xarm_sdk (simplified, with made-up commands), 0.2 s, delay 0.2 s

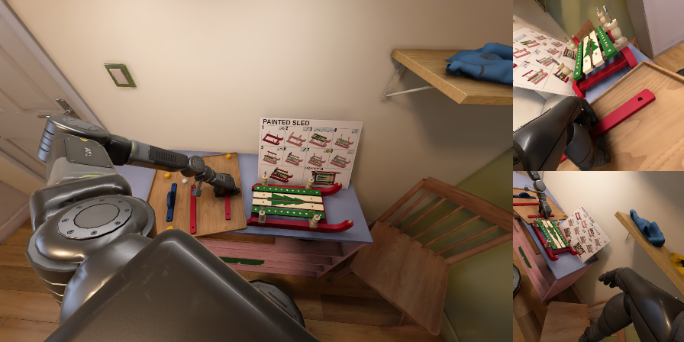R 471 -399 410, 0 0 -100, 57 82 0, 96, tips 15 -12 123, 21 106 124, 4 106 125, -13 107 122, -28 104 102. L 333 393 1, 0 0 -100, -67 74 0, 17, tips 17 -25 107, 17 -69 108, 6 -44 74, -10 -40 66, -22 -39 60. Base. Head 34 49. Camera 57 44 658, 54 37 -75, 57 -82 0
right.set_servo_cartesian([470.9, -399.1, 409.9, 179.9, 0.1, 145.0])
right.set_gripper_position(850)
right.move_thumb(15.0, -12.0, 123.1)
right.move_index(21.1, 105.7, 124.2)
right.move_middle(4.0, 106.3, 125.3)
right.move_ring(-12.5, 106.7, 121.6)
right.move_little(-28.1, 104.4, 102.2)
left.set_servo_cartesian([333.4, 392.9, 1.1, -179.9, 0.0, -138.1])
left.set_gripper_position(148)
left.move_thumb(17.4, -24.6, 106.5)
left.move_index(17.2, -69.0, 107.6)
left.move_middle(6.3, -43.6, 74.3)
left.move_ring(-9.9, -40.1, 66.3)
left.move_little(-21.7, -38.8, 59.9)
base.move(0.0, 0.0, 0.0)
head.move(34.4, 48.6)

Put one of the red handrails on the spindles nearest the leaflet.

right.set_servo_cartesian([470.7, -399.1, 410.0, 179.9, 0.0, 145.0])
left.set_servo_cartesian([333.3, 392.8, -1.0, -179.9, 0.1, -138.0])
left.set_gripper_position(91)
left.move_thumb(17.4, -29.6, 106.4)
left.move_index(17.4, -64.5, 108.2)
left.move_middle(6.0, -43.6, 75.0)
left.move_ring(-9.8, -40.2, 66.8)
left.move_little(-21.3, -39.1, 59.4)
base.move(0.1, 0.0, 0.0)
head.move(34.3, 48.6)
